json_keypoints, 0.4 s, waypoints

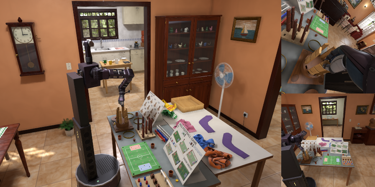R 338 -91 234, 2 2 -100, -61 -79 -3, 3, tips 15 34 104, 18 50 104, 4 49 102, -9 34 56, -18 33 50. Base. Camera -534 -1723 1127, 52 77 -38, 82 -57 -2
{"arm": {"points": [335.1, -94.0, 354.4, 344.7, -82.1, 234.8, 330.5, -100.5, 234.1], "thumb": [14.6, 33.7, 104.0], "index": [18.5, 50.5, 103.8], "middle": [4.0, 48.6, 102.2], "ring": [-8.6, 33.6, 55.8], "little": [-18.1, 33.2, 50.3]}, "base": [0.0, 0.0, 0.000]}

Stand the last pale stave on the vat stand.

{"arm": {"points": [335.2, -95.5, 353.9, 343.8, -84.9, 234.2, 331.6, -100.7, 233.6], "thumb": [14.5, 47.8, 98.1], "index": [18.2, 43.7, 101.9], "middle": [3.3, 43.6, 99.6], "little": [-17.8, 32.8, 50.9]}, "base": [0.0, 0.1, 0.000]}
